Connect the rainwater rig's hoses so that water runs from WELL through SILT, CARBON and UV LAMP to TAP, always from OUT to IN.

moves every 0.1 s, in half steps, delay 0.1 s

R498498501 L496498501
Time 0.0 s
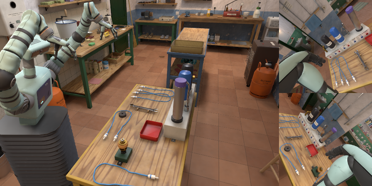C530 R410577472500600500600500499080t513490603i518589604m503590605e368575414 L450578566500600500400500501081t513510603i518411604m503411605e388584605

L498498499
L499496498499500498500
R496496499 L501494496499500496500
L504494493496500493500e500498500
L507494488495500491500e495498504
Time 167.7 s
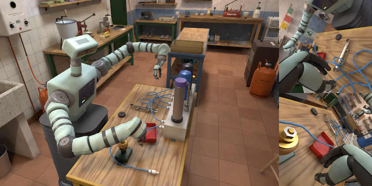C530 R503674422511599498521499598022t513522605i520557605m505557605e425645394 L533648561516598487562500578022t513478604i520443605m505443605e480611619

R512528416499516504500
R509526437499510502500
R506520461
R501510483498502501500
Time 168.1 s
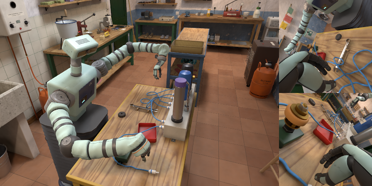C530 R506679406508600498530500595022t513522605i520557605m505557605e427646395 L533648561516598487562500578022t513478604i520443605m505443605e480611619

hold
hold
hold
R498496501
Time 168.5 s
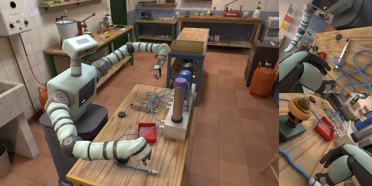C530 R506681404507600497531500595022t513522605i520557605m505557605e428646395 L533648561516598487562500578022t513478604i520443605m505443605e480611619

hold
R498506499499500498500
R495524497499500496500
R493544496498500494500
R493558496498500494500
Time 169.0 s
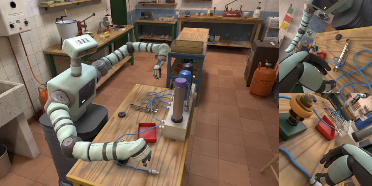C530 R506685403509600497531500595022t513522605i520557605m505557605e426649395 L533648561516598487562500578022t513478604i520443605m505443605e480611619

R495554497498500494500
R498536499
R498516501
R496504501
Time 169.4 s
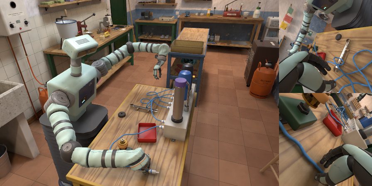C530 R506695403512599496530500595022t513522605i520556605m505557605e425654396 L533648561516598487562500578022t513478604i520443605m505443605e480611619

hold
hold
Rt500506499i500496500m500495500
Rt500506500
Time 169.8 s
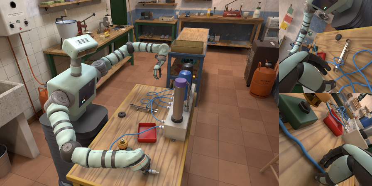C530 R506695403512599496531500595022t513522605i520556605m505557605e425654395 L533648562516598487562500578022t513478604i520443605m505443605e480611619

hold
R498502499t500504500i500495500m500495500
Rt500505500i500495500m500495500
Rt500505500i500495500m500495500
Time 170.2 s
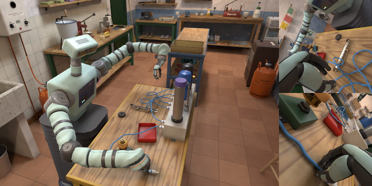C530 R506695403512599496531500595010t513529605i520553606m505550605e425654396 L533648562516598487562500578022t513478604i520443605m505443605e480611619

Rt500505500i500494500m500495500
Rt500505500i500493500m500495500
Rt500506499i500493499m500494499
Rt500507499i499492499m500494499
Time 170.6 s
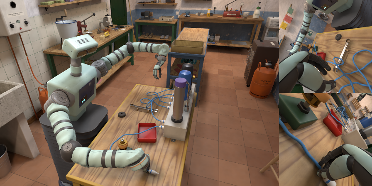C530 R506695403512599496531500595004t513531606i521549607m505547606e425654396 L533648562516598487562500578022t513478604i520443605m505443605e480611619

Rt500505499i499491498m500493499
Rt500504499m500498499
Rt500506498i499491497m500497498
Rt501523492i496489496m499490494
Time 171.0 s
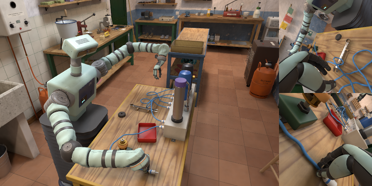C530 R506695403512599496531500595003t513530606i522546607m506546607e425654396 L533648562516598487562500578022t513478604i520443605m505443605e480611619

Rt504536482i494482492m498482490
Rt506546471i492477488m497477485
hold
Ri493476487
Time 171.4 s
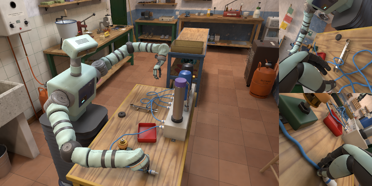C530 R506695403512599496531500595001t513532606i521546607m506546607e425654396 L533648562516598487562500578022t513478604i520443605m505443605e480611619

hold
hold
Rm497476484
hold
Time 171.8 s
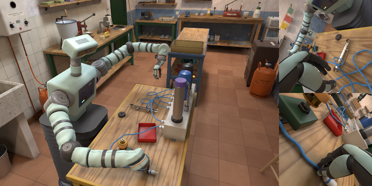C530 R506695403512599496531500595001t513532606i521546606m506546607e425654396 L533648562516598487562500578022t513478604i520443605m505443605e480611619

hold
hold
R496480499
R491456498
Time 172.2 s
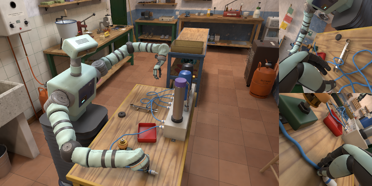C530 R505694403512599496531500595001t513532606i521546606m506546607e425654395 L533648562516598487562500578022t513478604i520443605m505443605e480611619

R470430498500500500500
R446414501t506542474i493477489m497478486
R430412501t504536480i494481491m498481488
R423418499t505540477i494479490m497479487
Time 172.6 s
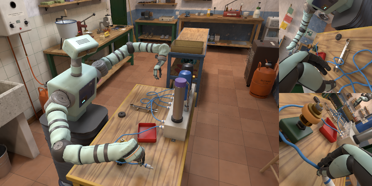C530 R498680402512599496531500595001t513532606i521546607m506546607e419648391 L533648561516598487562500578022t513478604i520443605m505443605e480611619

R420424498t506543473i492477488m497477485
R418426498t506545471i492476487m497476484
R420426502
R422426510
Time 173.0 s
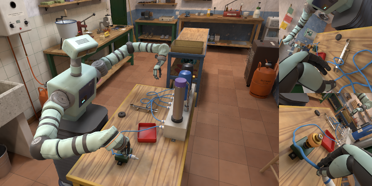C530 R479661402513599496531500595001t513532606i521545607m506546607e399635385 L533648561516598487562500578022t513478604i520443605m505443605e480611619

R437424528t506544471
R458424551
R495440572500498500500
R527458588502496499500
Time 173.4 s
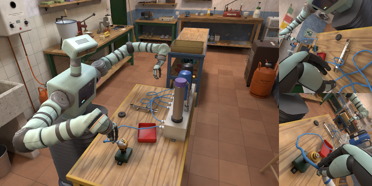C530 R470648409513599495531501595001t513532606i521545607m506546607e391626385 L533648561516598487562500578022t513478604i520443605m505443605e480611619

R546472591501494498500
R553478591499494498500
R553480591501496498500
R553480591501496496500
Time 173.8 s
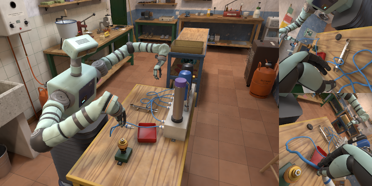C530 R480642429513599495527501596001t513532606i521545607m506546607e405628386 L533648561516598487562500578022t513478604i520443605m505443605e480611619

R553480591501494496500
R553480591
R555480591499496496500
R556480588499496496500
